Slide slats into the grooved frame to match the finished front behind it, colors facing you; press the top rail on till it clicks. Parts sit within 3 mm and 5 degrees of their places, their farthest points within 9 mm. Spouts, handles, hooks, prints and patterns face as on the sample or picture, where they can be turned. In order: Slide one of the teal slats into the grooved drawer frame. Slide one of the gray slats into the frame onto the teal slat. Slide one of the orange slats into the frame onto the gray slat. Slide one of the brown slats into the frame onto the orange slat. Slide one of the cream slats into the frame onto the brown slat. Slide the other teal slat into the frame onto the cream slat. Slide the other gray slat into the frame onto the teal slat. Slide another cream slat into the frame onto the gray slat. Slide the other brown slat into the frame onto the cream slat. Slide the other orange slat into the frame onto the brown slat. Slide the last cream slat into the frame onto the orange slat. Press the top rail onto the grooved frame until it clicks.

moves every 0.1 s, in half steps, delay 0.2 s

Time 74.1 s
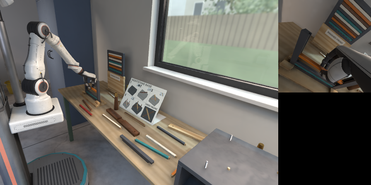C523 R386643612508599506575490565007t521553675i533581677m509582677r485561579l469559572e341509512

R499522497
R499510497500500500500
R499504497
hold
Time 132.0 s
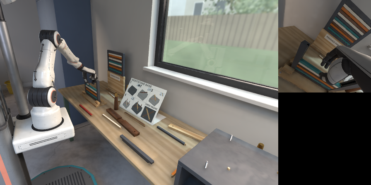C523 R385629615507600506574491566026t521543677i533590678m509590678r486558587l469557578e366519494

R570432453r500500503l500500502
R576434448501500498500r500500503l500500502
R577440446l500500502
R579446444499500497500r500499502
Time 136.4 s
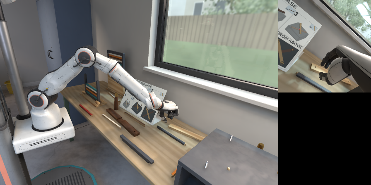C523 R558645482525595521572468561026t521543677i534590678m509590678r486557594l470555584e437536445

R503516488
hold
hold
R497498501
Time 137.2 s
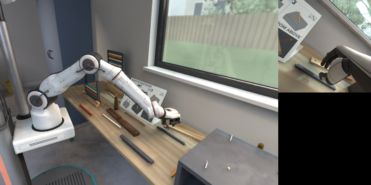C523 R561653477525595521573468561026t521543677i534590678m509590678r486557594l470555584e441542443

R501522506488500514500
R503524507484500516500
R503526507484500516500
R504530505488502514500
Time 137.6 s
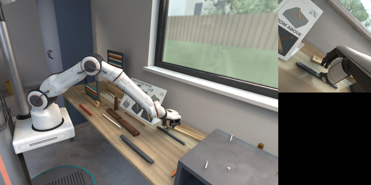C523 R561658477519597517574475562026t521543677i534590678m509590678r486557594l470555584e443545444

R501538503492502509500
R499536502
R497526501
R498514499
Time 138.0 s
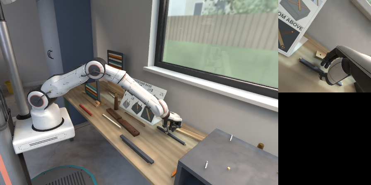C523 R561665478508599508577489563026t521543677i534590678m509590678r486557594l470555584e447550447

hold
hold
hold
R497504501t500505500i500493500m500494500
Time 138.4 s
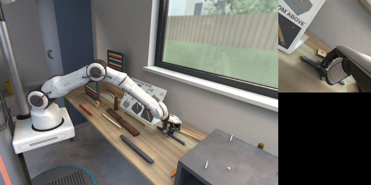C523 R561669478508599507577489563026t521543677i534590678m509590678r486557594l470555584e448552447

Rt500511500m500489500
R497504501500500500500i500493500m500494500
Rt500505500i500495500m500495500
R497504501t500503498i500497498m499496498
Rt501513495i499493497m499491496r500500497l500501497
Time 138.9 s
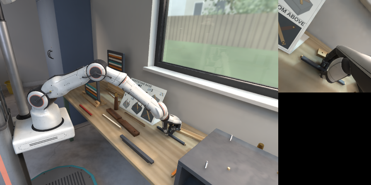C523 R561669478508599507577490563012t521550677i534583679m509583679r486557594l470555584e448552447

Rt502521492i498491496m499489494r500500496l501501496
R497500501t503525492i498490497m499489495r500500496
R497492501t503528490i497487496m499487494r500500496l501501496
R497482501t503528489i497487495r500500496
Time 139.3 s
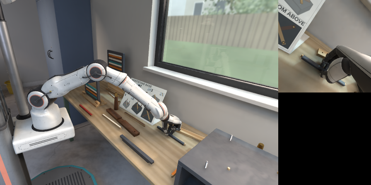C523 R561669478508599507577490563008t521551676i534581677m509580678r486557591l470556582e448552447

R500462500t503526490r500501496l501501497
R497442501t502524491i498488495r500501496l500501497
R492422504
R485408512t502523492i498489496m500488495r500501496l500501497
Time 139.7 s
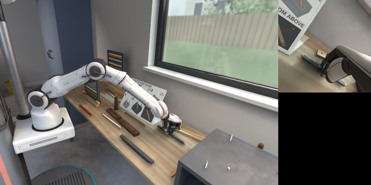C523 R561666478508599507577489563008t521552676i533581678m508581678r486557586l470557578e447550447

R477398520t502522492i498489496m500489495l500501497
R467398528500500500500r500501497
R458406534501500498500t502521493r499502498
R449410543
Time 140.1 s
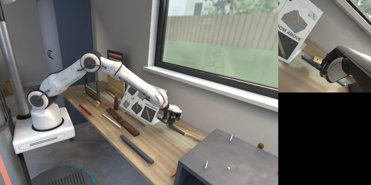C523 R559647480508599507577489563008t521552676i533581678m509581678r486559581l469559574e439539448

R443418548500498500500
R437424554500498500500t502521493i498490497r500502499
R433432556503500499500t502520493
R429436558m499490495
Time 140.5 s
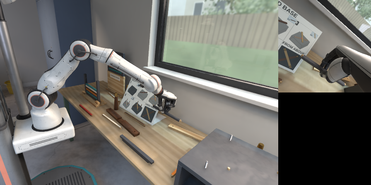C523 R549628489510599508577487563008t521552676i533581678m509581678r486560580l469559573e426526451

R425442561503498499500t501519493i499491496
R426446563501498498500
R423452564501498498500t501519494i499491497
R421454563503500499500t502521493
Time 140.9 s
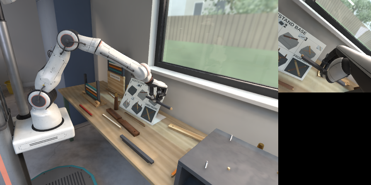C523 R534614501512599509576485563008t521551676i533581678m509581678r486561579l469559572e411516453

R421456563504500498500t502523492i498489497m499489495
R421458563t502522492
R419460563503498499500t501521492i498490496
R420460562504498498500t501520493i498491496m499490495
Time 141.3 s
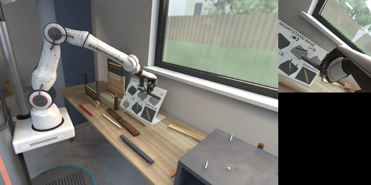C523 R518604515515598511576482562008t522551676i534581678m509581678r486561579l469559572e395509454

R417458562
R417460562502498497500
R417462562
R415464561504500498500t502522492i498490496m499489495
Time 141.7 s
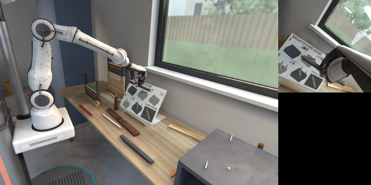C523 R500596529517598512575479562008t521551676i534581678m509580678r486561579l469559572e381506452

R415468561506500499500
R413470562507498497500
R414474560507498497500t502523492
R412478559510500500500i497489497m500488495
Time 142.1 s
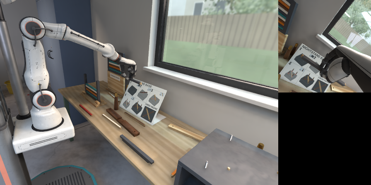C523 R482589543520597514575476562008t521551676i534581677m509580678r486561579l469559572e371505447

R411484560511500502500
R410490558511498505500i498489496
R409494559513498506500
R410502558512498508500t501521493i498491496m499490495
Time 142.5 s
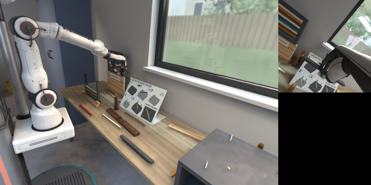C523 R463584556522595520574470560008t521552676i533581678m510580678r486561579l469559572e366505441

R412508559509498508500t501520493i498491497
R413512557508498510500t501519493
R415518558506498509500
R415522558504498508500
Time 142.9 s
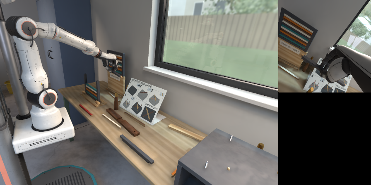C523 R444583570519594527575468558008t521551676i533581678m510580678r486561579l469559572e367505440

R414526560
R416528557
R415532558496498499500
R415532558493498496500
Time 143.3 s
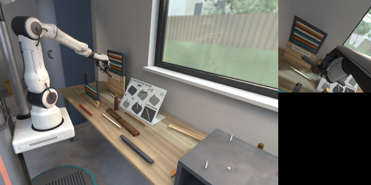C523 R425588583515594530576470558008t521551676i534581678m510580678r486561579l469559572e369505446

R415534561494500491500
R415534561493500488500
R415536561492498487500
R422534558493498488500
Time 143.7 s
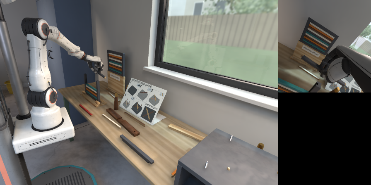C523 R407595596519595526575469559008t521551676i534581678m510580678r486561579l469559572e370506460

R431530552497500491500
R446524541499500494500
R465516527
R480508515500498500500
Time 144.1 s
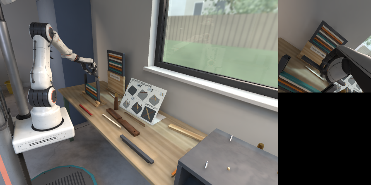C523 R390603609528594521572465560008t521551676i534581678m510580678r486561579l469559572e365511478

R490500508
hold
hold
R502498497
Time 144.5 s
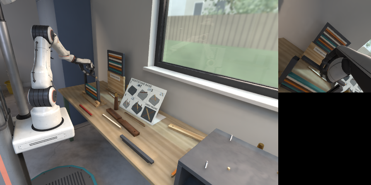C523 R384605614529593521571465561008t521551676i534580678m510580678r486561579l469559572e362514484

R501500498
R502506501497496501500
R502512501496494499500
R503514499496496499500
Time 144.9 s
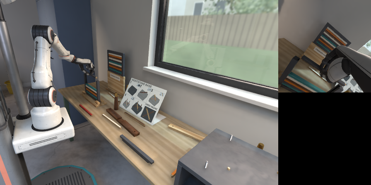C523 R384605614529594521571465561008t521551676i534581678m510580678r486561579l469559572e362514484

R498514499
R497510498500496500500
R496506495
R497502498502498501500
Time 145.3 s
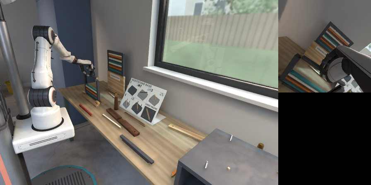C523 R384609615528594519569466564008t521551676i534581678m510580678r486561579l469559572e362515485

R495502504
R498504503503500502500
R497504501505500503500t502521493
R497504501505500503500
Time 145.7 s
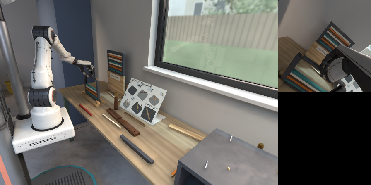C523 R383610615528594520568466565008t521551676i533581678m510580678r486561579l469559572e362515485

R497504498504500505500
R493504496502502504500
R493504493
R493502496498502503500
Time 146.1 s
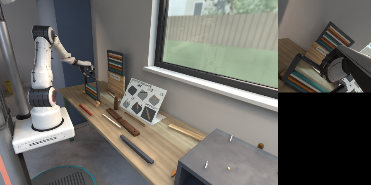C523 R383611615525594523569466564008t521551676i533580678m510580678r486561579l469559572e363514485

R499500497493500507500
R506500502487500515500m498488495
R510500507483498522500
R512500508480498523500
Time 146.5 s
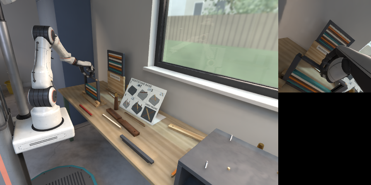C523 R383611614523595521571469563008t521552676i534581678m510581678r486561579l469559572e363514485

R508498506484498520500
R505498503491500513500
R503500499498500503500
Rt503519493m500490495
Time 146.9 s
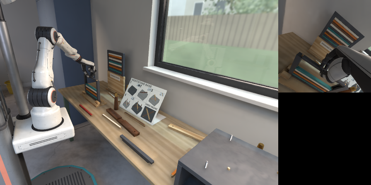C523 R384612615507599507574490567008t521552676i533581678m508581678r486561579l469559572e366516488

hold
hold
R499504497
R499510497498500499500t503521493m499489495
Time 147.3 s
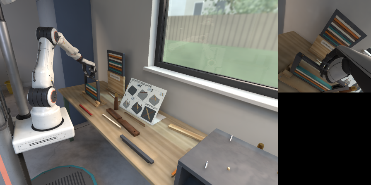C523 R384612615506600506574492567008t521551676i533581678m509580678r486561579l469559572e366516488

R501522498497500498500
R501532498
R499542497499500497500
R499548497
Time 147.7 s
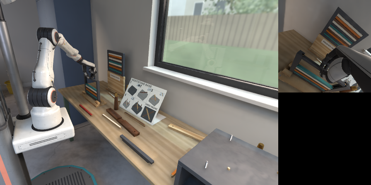C523 R384616615507600505574492567008t521551676i533581678m509580678r486561579l469559572e366517490

R499554497
R501552498
R501546498
R501534498
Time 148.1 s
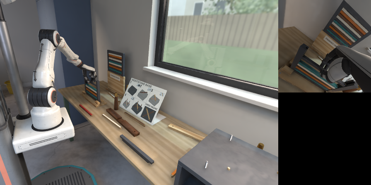C523 R384627615508600504574491567008t521551676i533581678m509580678r486561579l469559572e365519493

R501522496
R502514497
hold
hold
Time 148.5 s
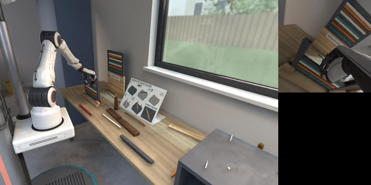C523 R384634615508600505574491567008t521551676i533581678m509580678r486561579l469559572e365521497

R499502497t502516495i499493497m499492496
R499498497t501505499i500498499m500497499
Rt500499500i500501500m500501500
R501498498t500499500i500501500m500501500
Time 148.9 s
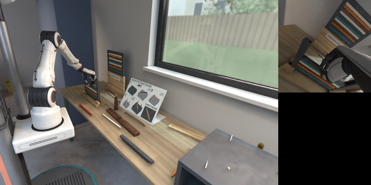C523 R384634615508600505574491567008t521551676i534581678m509580678r486561579l469559572e365521497

R501490498t500499500i500502500m500502500
R501478498t500498500i500502500m500502500
R501460496t500494500i500506500m500507500r500499502l500499502
R501444491502502501500t500493500i500507500m500507500l501498505
R505428479503510502500t500496500i500505500r500497508l500498504
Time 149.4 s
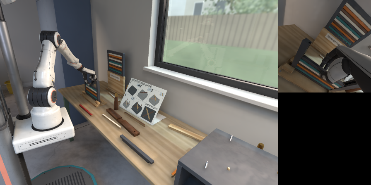C523 R384632615508600505574491567013t521548676i534583678m509583678r486561579l469559572e365521496

R510420463508516503500r500498505l501498508
R511428447512524503500r500496506l501499506
R514444437514532505500r500497505l501499506
R515462438513536506500
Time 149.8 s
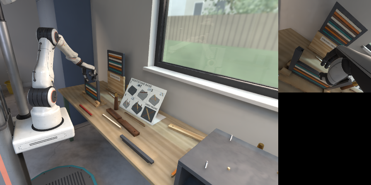C523 R385618611507599508578490562026t521543676i534590678m509590678r486558586l469556578e366515487

R515474442511536505500r500500503
R514482447510536507500r500501502
R513486448510534507500r500501502
R516488448509536508500r500501502
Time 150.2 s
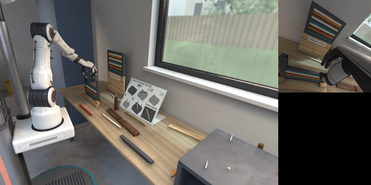C523 R388609599506598517591488539026t521543676i534590678m509590678r486555591l470555584e366510475

R516492448509536508500
R516494448509536508500
R516496448508536510500
R517496446508536510500
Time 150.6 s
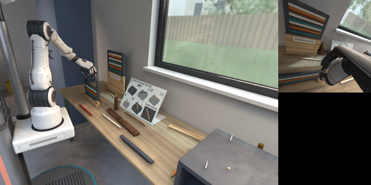C523 R391606589506597525599491513026t521543676i534590678m509590678r486557594l470555584e367508469

R520498446508538510500
R520502446505538511500
R520504446503536509500
R521504447500536510500
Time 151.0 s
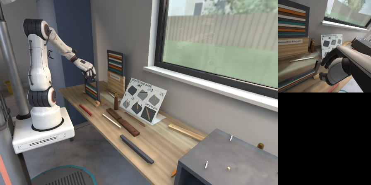C523 R395605578506595531599499485026t521543676i534590678m509590678r486557594l470555584e367507463

R523508448500538510500
R525510452500538510500
R525512452498538511500
R528514451498538511500
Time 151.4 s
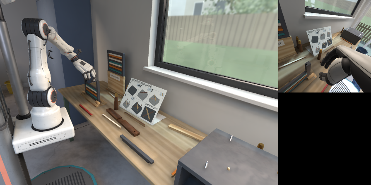C523 R399606566507595532591507458026t521543676i534590678m509590678r486557594l470555584e368506460

R527518456500536510500
R531522458502538508500
R531522461500538507500
R530524462499536509500
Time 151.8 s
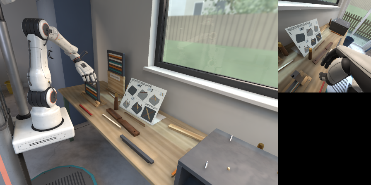C523 R405609556509595530574514435026t521543676i534590678m509590678r486557594l470555584e370506460

R530524462502536508500
R532526464502538508500
R532528466502538508500
R530530470502536508500
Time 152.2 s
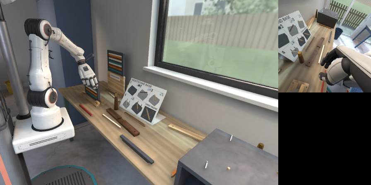C523 R412615548511595528552519417026t521543676i534590678m509590678r486557594l470555584e371506462

R530528470502536508500
R531528468499536509500
R532528471497536508500
R531528472497536508500
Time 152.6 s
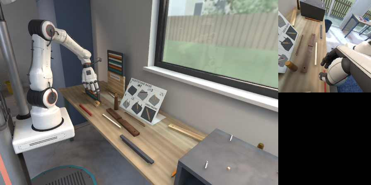C523 R418621542513596527525523406026t521543676i534590678m509590678r486557594l470555584e374507465

R532528471496538509500
R530526470496536509500
R532526471496536509500
R532526471495536511500
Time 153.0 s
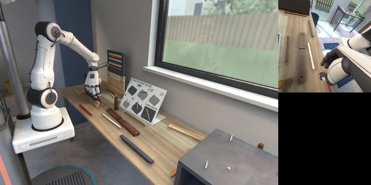C523 R425628535513597521496521402026t521543676i534590678m509590678r486557594l470555584e379509471

R531526472495534511500
R532528471493536510500
R533528469492536509500
R534530467493536510500
